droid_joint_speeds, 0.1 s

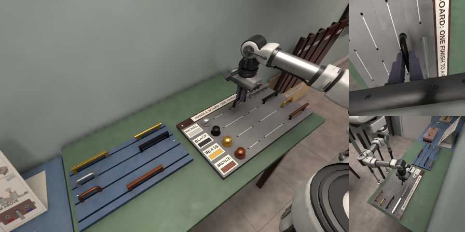R joints 85 91 -81 99 -88 99 -77, 660 -305 125, 0 1 -100, 100 1 0, 10. Torso joints 621. Base. Camera 310 203 613, 63 -32 -71, -53 -85 -8

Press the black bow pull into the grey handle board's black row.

[0.18, -0.11, -0.03, -0.37, -0.17, -0.01, -0.58, 1.00, 0.006, 0.000, 0.000, 0.00]
